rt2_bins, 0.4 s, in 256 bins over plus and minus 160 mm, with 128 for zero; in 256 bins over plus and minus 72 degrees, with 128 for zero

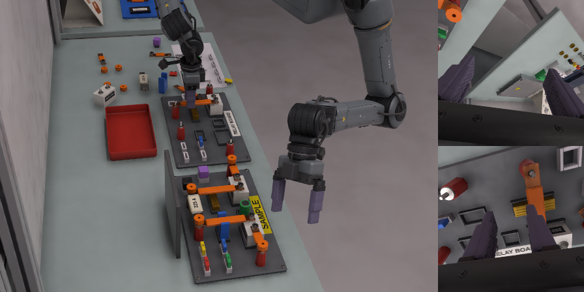R 280 -181 105, 0 0 -100, -35 -94 0, 41. L 363 505 237, 31 41 -86, -26 90 34, 94. Base. Camera 970 1166 1098, -41 -68 -61, -87 49 5

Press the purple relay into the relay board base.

0 111 54 129 129 128 123 144 128 128 128 128 128 128 0 128 128 128
